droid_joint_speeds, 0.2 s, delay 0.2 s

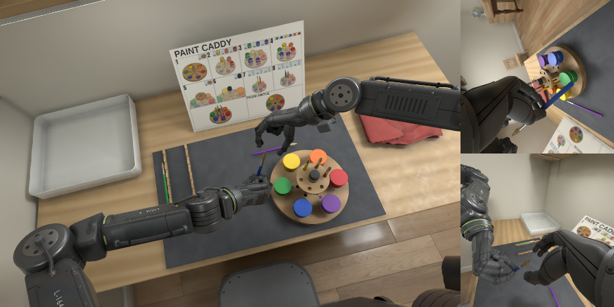R joints 94 54 -108 106 133 -37 -14, 457 -91 285, -41 41 -82, 66 75 5, 38, tips 13 14 105, 20 65 105, 5 65 105, -8 34 55, -18 33 50. L joints 65 38 -97 126 25 -34 -34, 412 -47 207, 77 -33 -55, 49 85 18, 4, tips 13 -30 104, 20 -48 106, 5 -47 105, -8 -35 50, -18 -34 45. Torso joints 791. Base. Camera 195 10 894, 40 0 -91, -22 -97 -9

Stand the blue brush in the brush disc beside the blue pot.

[0.02, -0.03, -0.03, 0.02, -0.07, 0.02, 0.05, 0.53, 0.000, 0.000, 0.000, 0.000, 0.000, 0.000, 0.000, 0.000, 0.000, 0.000, 0.000, 0.000, 0.000, 0.000, 0.000, 0.00, 0.00, 0.00, 0.00, 0.00, 0.00, 0.00, 1.00, 0.000, 0.000, 0.000, 0.000, 0.000, 0.000, 0.000, 0.000, 0.000, 0.000, 0.000, 0.000, 0.000, 0.000, 0.000, 0.000, 0.000, 0.000, 0.00]
